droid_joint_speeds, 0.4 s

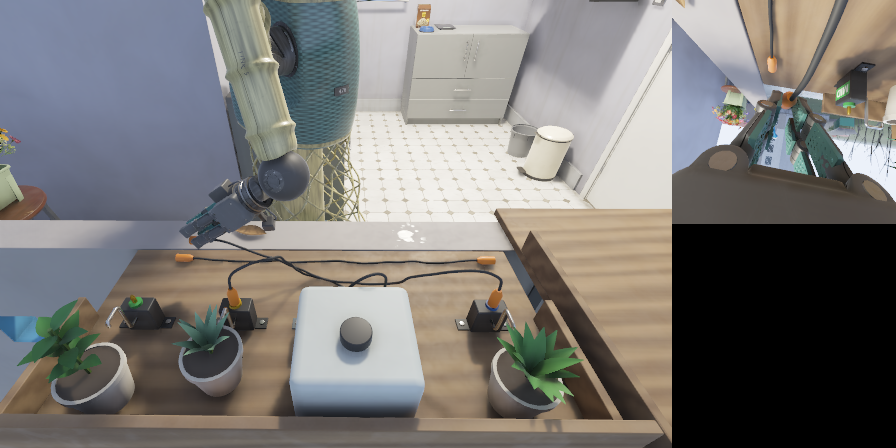R joints 144 24 -15 114 -65 -72 -16, 486 -619 123, -56 -58 -59, 67 -74 8, 16. Torso joints 677. Camera 1051 -733 559, -59 49 -64, 64 77 0

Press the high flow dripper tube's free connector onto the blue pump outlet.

[0.41, 0.03, 0.06, -0.17, 0.43, 0.10, 0.40, 1.00, -0.002]
